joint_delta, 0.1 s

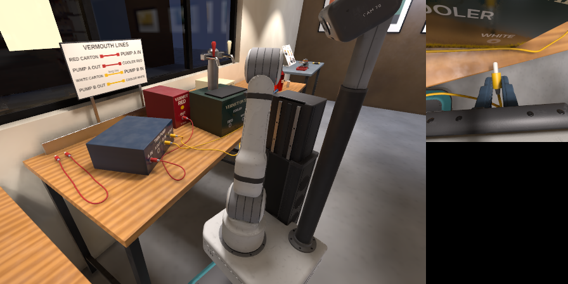R joints 147 13 107 19 33 -81, -398 -345 61, -29 -40 -87, -93 -10 36, 15. Torso joints 310. Base. Camera 443 285 507, -57 -66 -49, -76 65 0

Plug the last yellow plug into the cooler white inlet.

R490512491499494516486 B500500500
